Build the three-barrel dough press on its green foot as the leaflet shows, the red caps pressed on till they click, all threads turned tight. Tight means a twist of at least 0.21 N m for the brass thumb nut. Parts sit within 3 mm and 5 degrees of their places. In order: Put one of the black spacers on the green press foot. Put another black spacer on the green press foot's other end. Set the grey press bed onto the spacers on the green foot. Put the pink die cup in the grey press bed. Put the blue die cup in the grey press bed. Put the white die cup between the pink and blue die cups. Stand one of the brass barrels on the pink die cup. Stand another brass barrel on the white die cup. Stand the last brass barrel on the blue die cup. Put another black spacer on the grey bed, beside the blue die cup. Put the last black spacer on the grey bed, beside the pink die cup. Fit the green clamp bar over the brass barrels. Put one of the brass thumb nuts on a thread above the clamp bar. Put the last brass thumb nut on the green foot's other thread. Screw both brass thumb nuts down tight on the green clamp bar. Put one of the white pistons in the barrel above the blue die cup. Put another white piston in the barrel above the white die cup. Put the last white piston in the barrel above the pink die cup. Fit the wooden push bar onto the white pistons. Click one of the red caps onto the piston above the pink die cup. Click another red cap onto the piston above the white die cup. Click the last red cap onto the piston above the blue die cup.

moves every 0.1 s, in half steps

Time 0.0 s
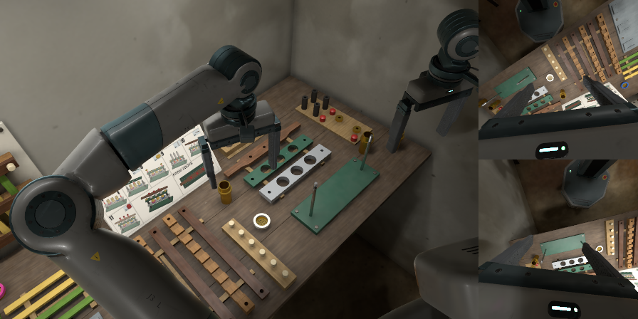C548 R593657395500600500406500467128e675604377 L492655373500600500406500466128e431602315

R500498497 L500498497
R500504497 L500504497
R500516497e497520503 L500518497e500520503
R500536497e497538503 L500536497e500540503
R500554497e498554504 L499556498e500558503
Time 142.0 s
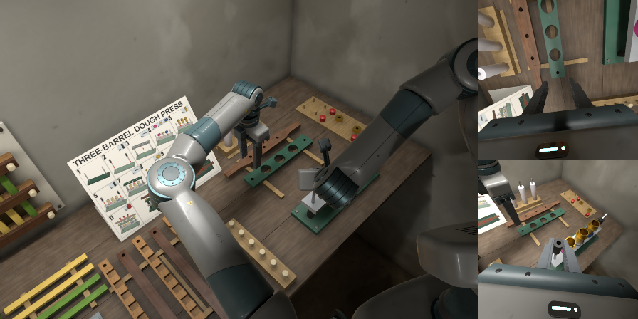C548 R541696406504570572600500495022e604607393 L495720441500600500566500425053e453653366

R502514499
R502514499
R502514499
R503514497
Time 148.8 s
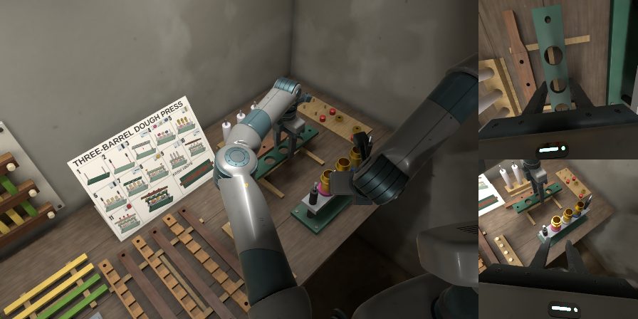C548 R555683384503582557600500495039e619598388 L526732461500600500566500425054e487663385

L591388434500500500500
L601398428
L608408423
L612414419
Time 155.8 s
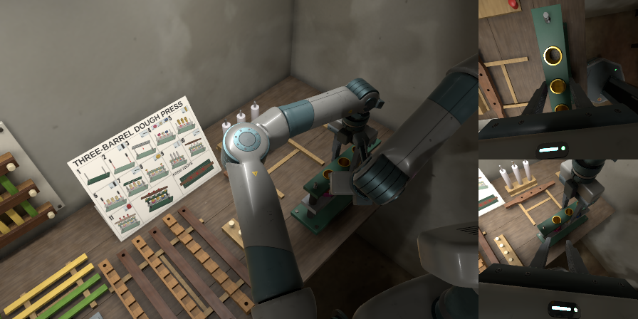C548 R555683384503582557600500495039e619598388 L566714426500600500567500426054e493645383

L500508497
hold
hold
L500496497
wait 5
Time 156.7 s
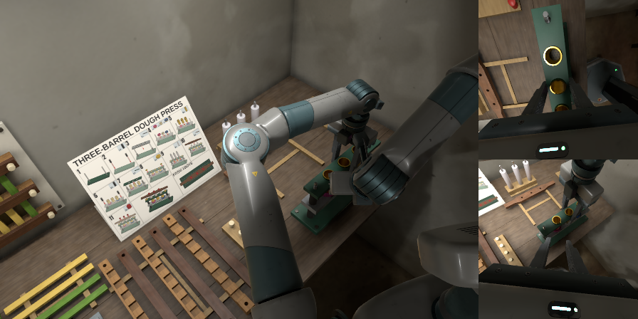C548 R555683384503582556600500495039e619598388 L566714426500600500567500426054e493646383

R500498497500500500515 L499500498500500500515
R500500497
hold
R500498497 L500494497
L500474497
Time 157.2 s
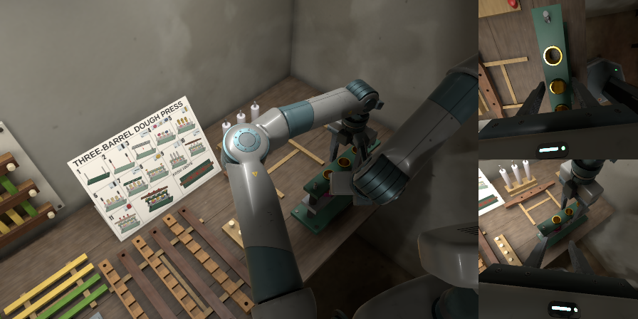C548 R555683384503583556600500495054e619598388 L566715426500600500567500426069e493646383

L497454497
L485444497
L465446498
L431450498
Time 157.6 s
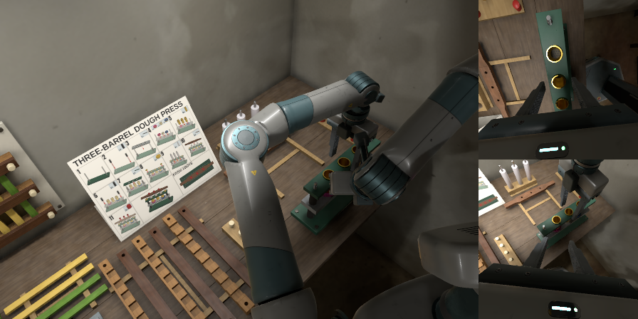C548 R555683384503583556600500495054e620598388 L564707426500600500567500426069e492642381

R500500503 L399450498
R509506526497500500500 L372450497
R521512556494500500500 L358450496
R537520594490500501500 L351450497
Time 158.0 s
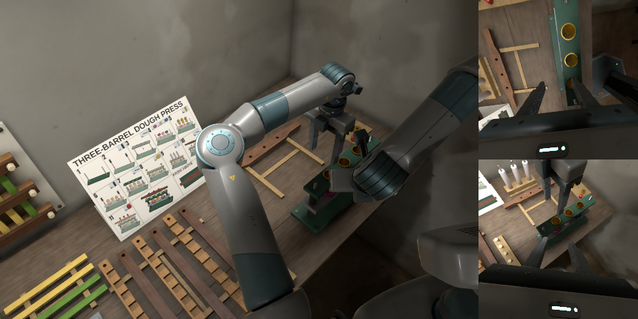C548 R556684387503583555600499495054e622600391 L546700426500600500567500426069e478639376

R549526624488500502500 L351452497
R560530643486500502500 L350452498
R563532650486500502500e624588558 L350452498e414490444
R565532652487500500500 L351452497
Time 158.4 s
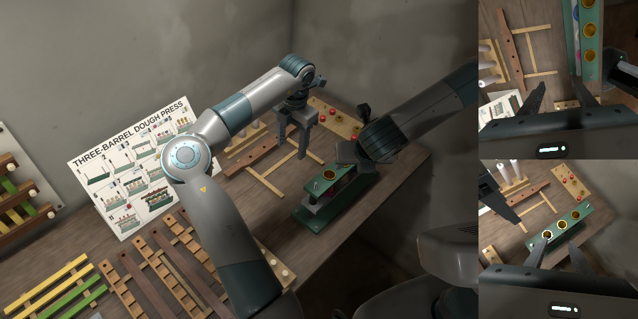C548 R564689408503587548600500495054e641613402 L522692426501600500567500425069e462638367

R563532653487500500500 L357456495
R563532653487500500500 L376462495
R562532654486500502500 L400470495
R563532656486500502500e564570520 L436480499
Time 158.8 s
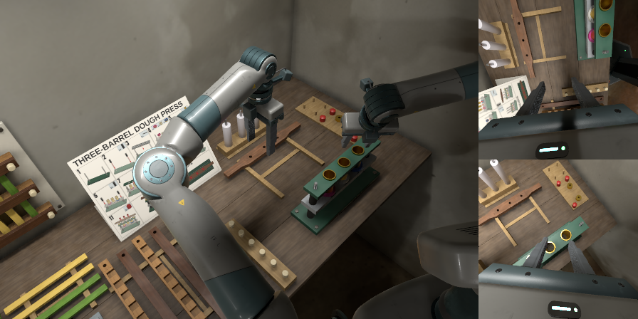C548 R573694433503591541600499495054e656626407 L501686426501600500567500426069e452637359

R563532656488500502500
R563532653488500502500
R563536653488500502500
R562542652487500500500
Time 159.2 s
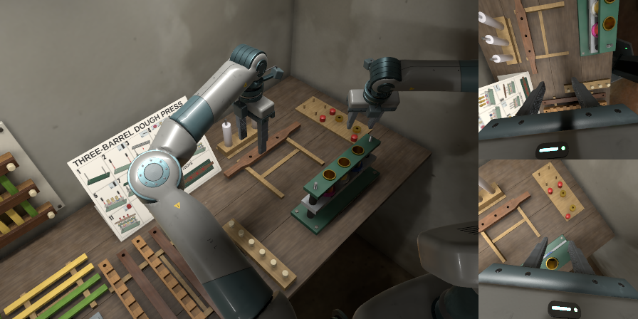C548 R583700458502594533600500495054e663636410 L497685426500600500567500425069e450637358

R558552650487500500500
R556564644488500502500
R552578637490500501500
R548592622490500501500e456570532
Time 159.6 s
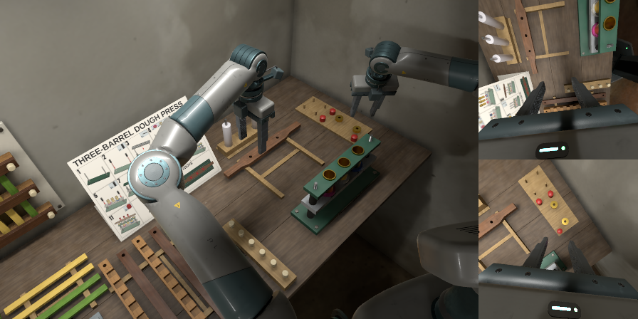C548 R592710482501597525600500495054e661646415 L497685426500600500567500426069e450637358

R541606604493500501500e447568534
R531618584496500501500e452572530
R520624561498500501500e459576526
R512616539500500500500e470574520
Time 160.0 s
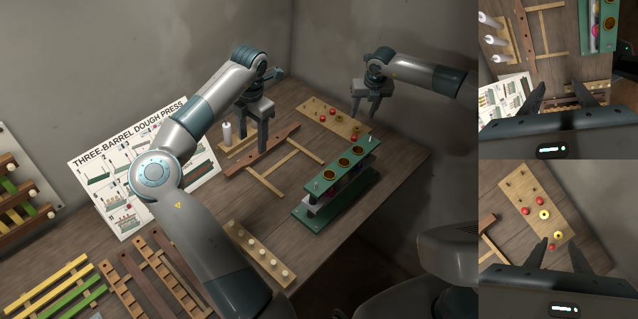C548 R599728497501598520600500495054e654657419 L497685426500600500567500426069e450637358

R504596520
R499562508
R498530501
hold
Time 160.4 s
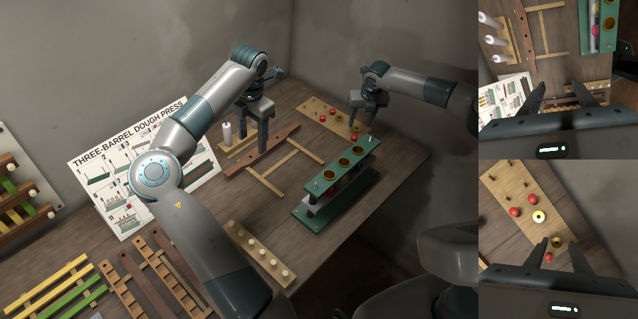C548 R599741500501598520600500495054e653664420 L498685426500600500567500426069e450637358

hold
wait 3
R497496497
hold
hold
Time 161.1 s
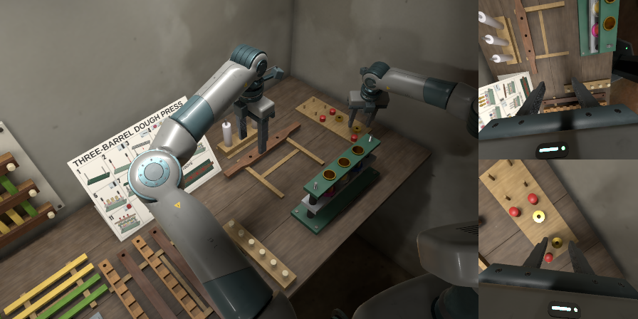C548 R599741500501598520600500495054e653664420 L497685426500600500567500426069e450637358

R497510497
R497524497
R497536497
R499534498
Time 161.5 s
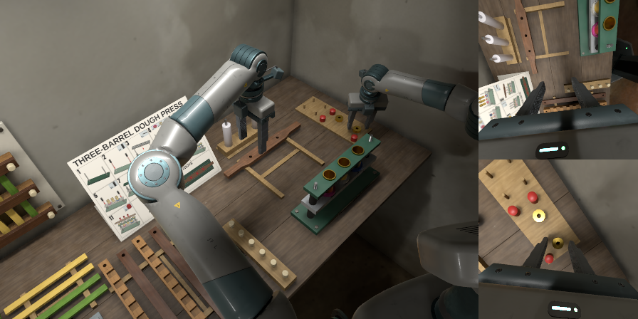C548 R598744500501598520600500495054e652666421 L497685426500600500567500426069e450637358

R500524497
R500512497
hold
hold
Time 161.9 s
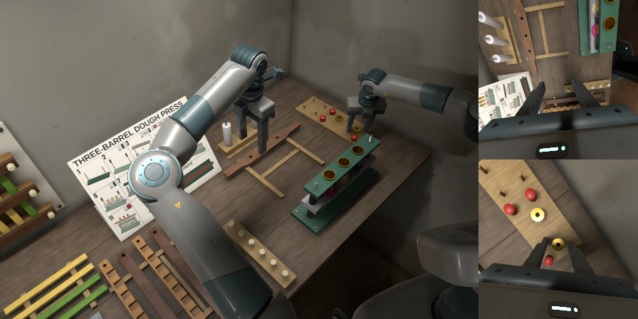C548 R598748500501598520600500495054e652668421 L498685426500600500567500426069e450637358

R500498497498500501500
hold
hold
hold
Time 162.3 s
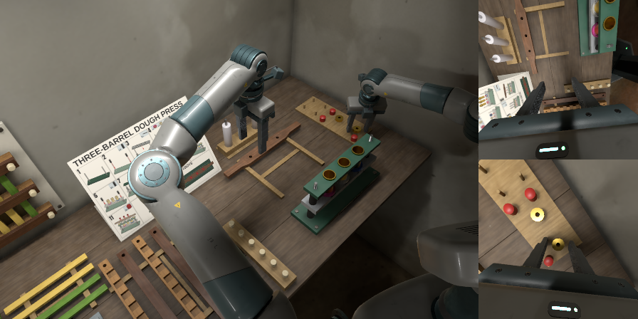C548 R599748499501598520600500495054e652668421 L497685426500600500567500426069e450637358

R499498498500500500460
R499498498502500499460
R500498497502500499464
R500496497
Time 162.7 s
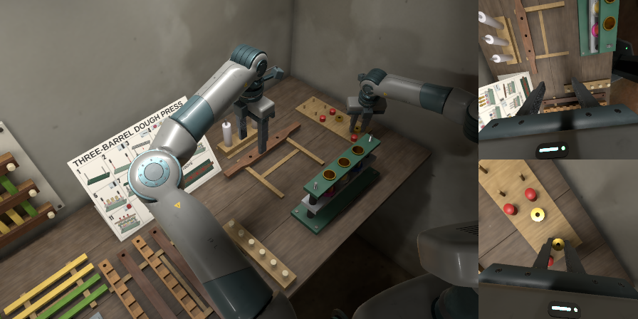C548 R598748500501598520600500495031e652668421 L497685426500600500567500426069e450637358

hold
R500490497
R500464497
R499432496
R493398488
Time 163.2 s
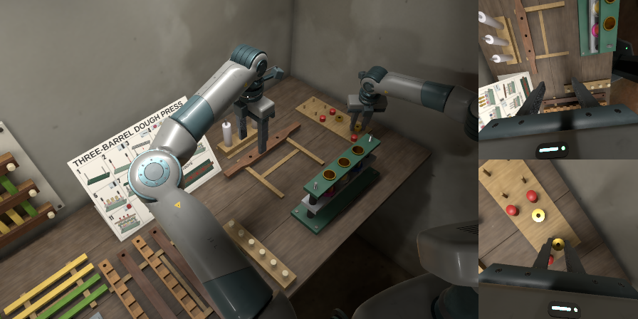C548 R598744500501598520600500495031e652666421 L498685426500600500567500426069e450637358

R487376475
R474370454500498500500
R461376431498494501500
R443390407498492501500e507432484
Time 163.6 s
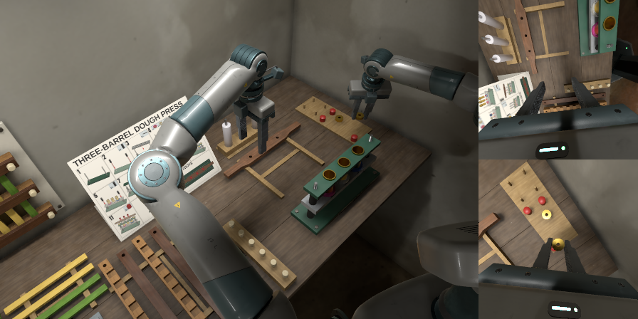C548 R595725494501598520600500496031e655656419 L497685426500600500567500426069e450637358

R430402386498490501500
R422418370499490498500
R416434359499490498500
R412448352499490498500
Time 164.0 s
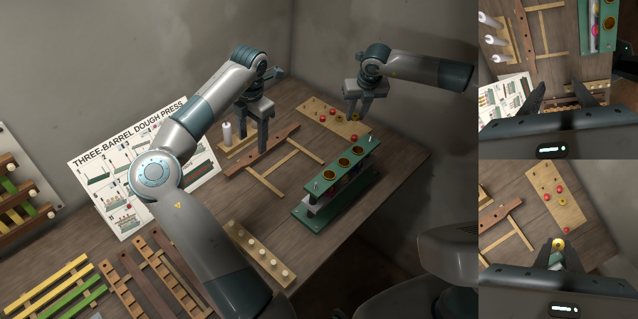C548 R584711475500598521600500501031e656645416 L497685426500600500567500426069e450637358

R410458349497488500500
R408466347497488500500e465458493
R408470347498488501500e455458493
R408474347498488501500e445458494
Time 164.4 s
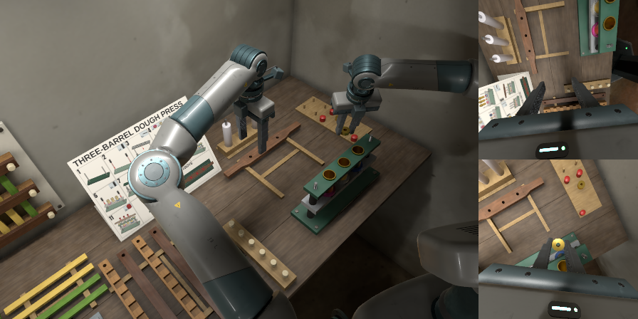C548 R569705452499598521600500508031e652638414 L497685426500600500567500426069e450637358

R407476346498488501500
R407478346497488500500
R407480346497488500500
R408484350497488500500
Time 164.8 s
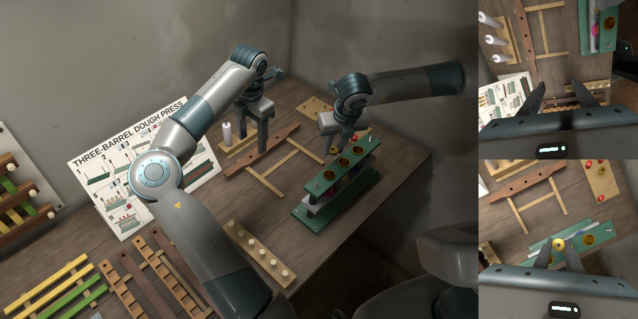C548 R555701428497598520599500514031e642631412 L497685426500600500567500426069e450637358

R415490358498488501500 L500498497
R429500382498490501500
R448510410
R469512445
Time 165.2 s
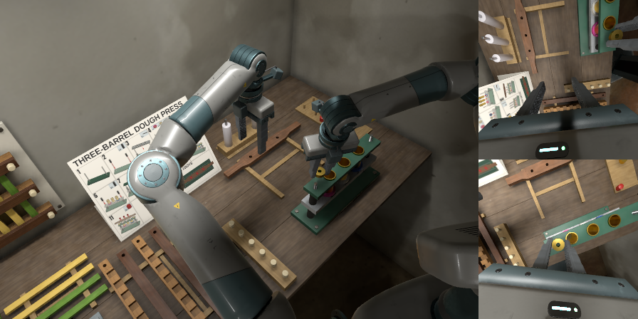C548 R543701408496598520598500520031e628626411 L497685426500600500567500426069e450637358

hold
R495502488500498500500
R502500496
hold
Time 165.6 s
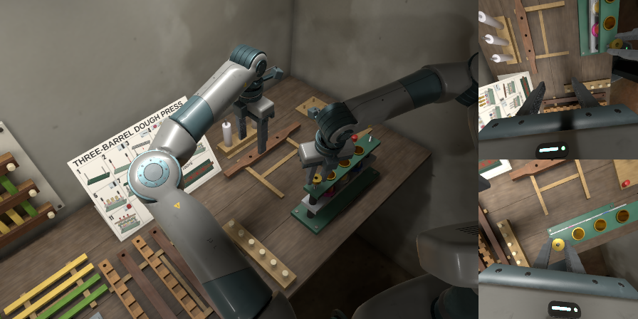C548 R541702405496598520598500520031e626626411 L497685426500600500567500426069e450637358

hold
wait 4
R504498499
hold
hold
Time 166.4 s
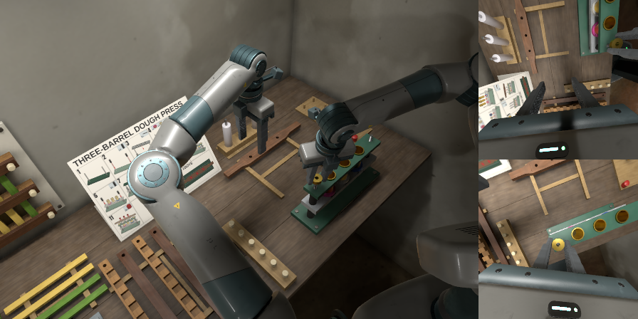C548 R541702405496598520598500521031e626626411 L497685426500600500567500426069e450637358

hold
hold
R500500497e499498498
R500504497
R500508497
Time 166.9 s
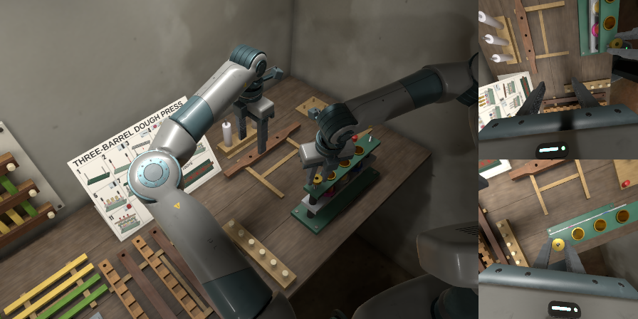C548 R541702405496598520598500521031e626626410 L497685426500600500567500426069e450637358

R502510499
R502512499
R502512499
R502512499
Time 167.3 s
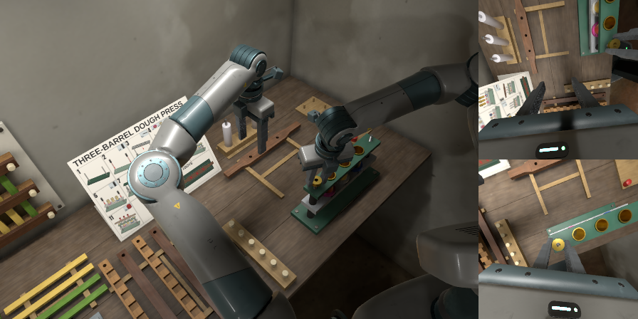C548 R541705405496598520598500521031e626627411 L497685426500600500567500426069e450637358

R502512499
R503512497
R503512497
R502512499
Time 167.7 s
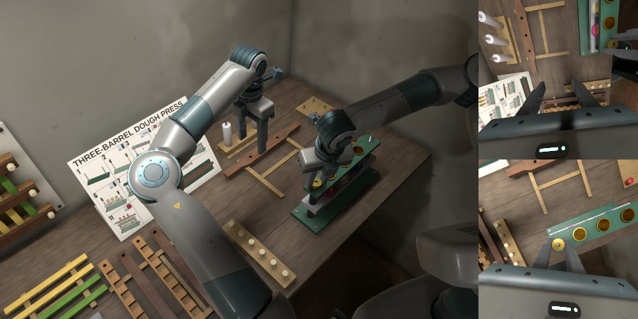C548 R541707405496598520598500521031e625628411 L497685426500600500567500426069e450637358

R502510499
R500508497
hold
R502498499
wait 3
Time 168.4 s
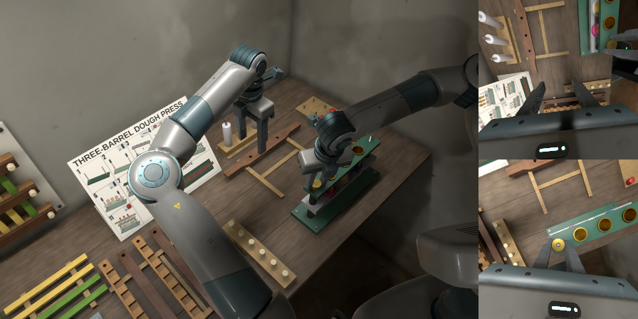C548 R541708405496598520598500521031e625629412 L497685426500600500567500426069e450637358

hold
hold
R502500499500500500523
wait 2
R502494499
R502474499
R503452500
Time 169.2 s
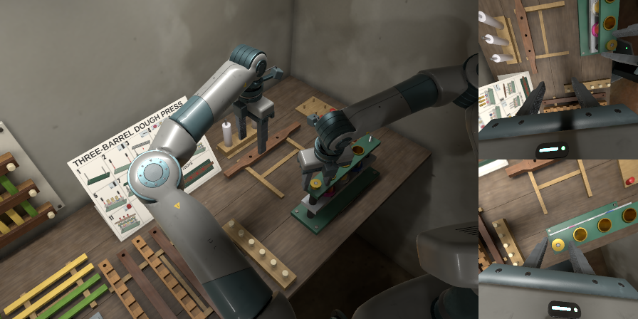C548 R541707405496598519598500521054e625628412 L497685426500600500567500426069e450637358

R509444514
R517454533501500502500
R530476566
R541494599504500502500
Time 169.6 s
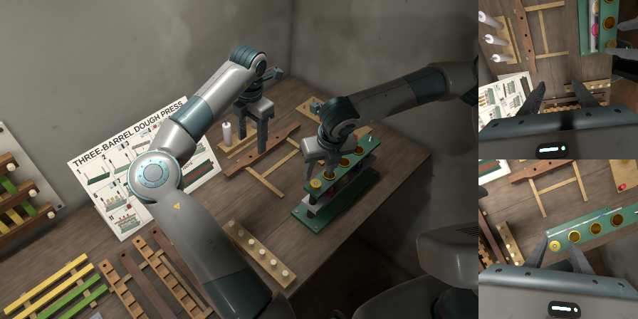C548 R543700409496598520598500521054e629626411 L497685426500600500567500426069e450637358

R551514627
R560528640506500500500
R562538646507500502500e561552520
R564544648508500501500e555550516
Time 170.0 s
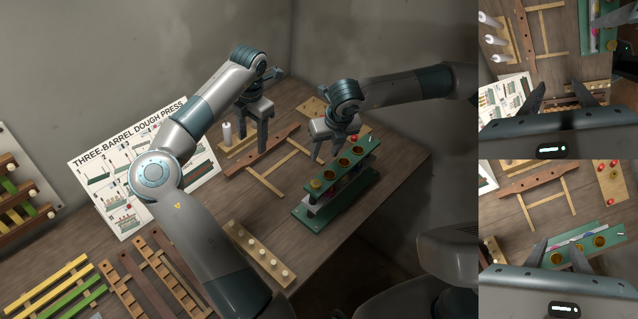C548 R551703431495598522598500521054e639633414 L497685426500600500567500426069e450637358

R562548649508500501500
R562550649508500501500
R562552649
R561552647507502502500
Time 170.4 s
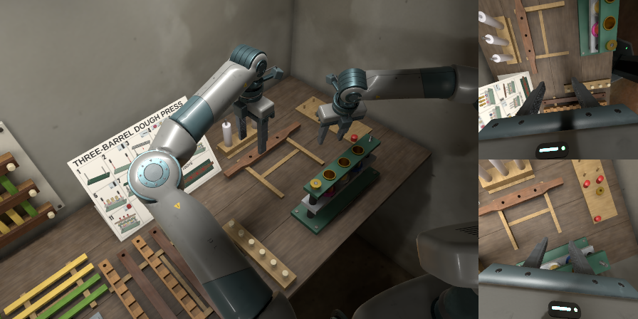C548 R560711455495597525598500521054e647642416 L497685426500600500567500426069e450637357

R561554647508502501500
R561554647510500502500
R558554647
R558556647508500501500
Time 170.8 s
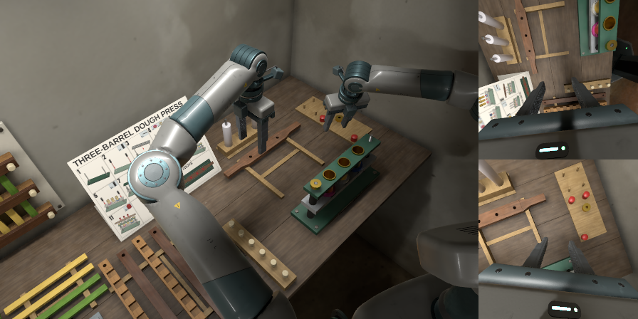C548 R570720478494596528598500521054e649651419 L497685426500600500567500426069e450637357

R558558647508500501500
R558560644508500501500
R556564638508500501500
R551566627508500501500
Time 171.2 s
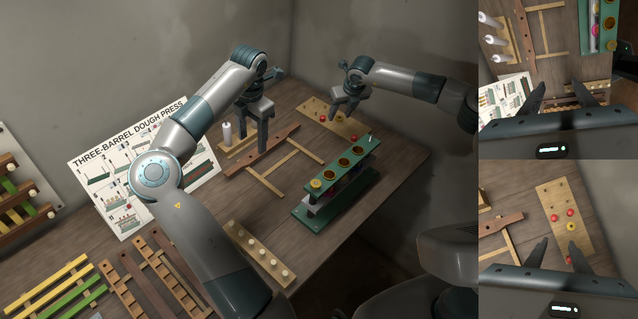C548 R579730502494595530598500521054e645661421 L497685426500600500567500426069e450637357

R541566602
R528558573507500502500
R515540542
hold
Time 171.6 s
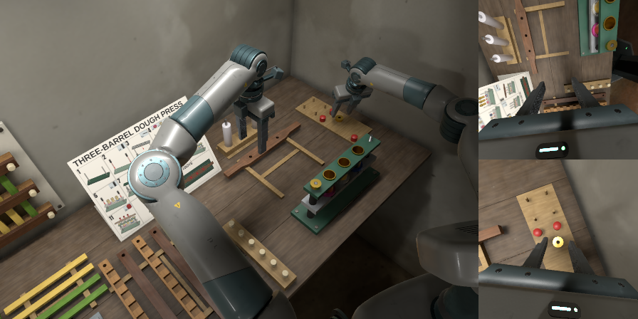C548 R585740516493594532598500521054e638670423 L497685426500600500567500426069e450637357

hold
hold
hold
hold
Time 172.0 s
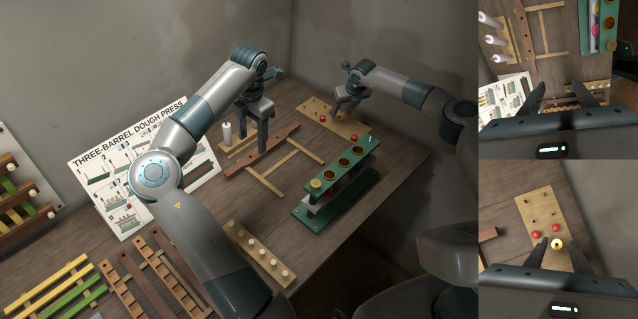C548 R585741517493594534598500521054e638671423 L497685426500600500567500426069e450637357

hold
R499496496
R496496495
hold
hold
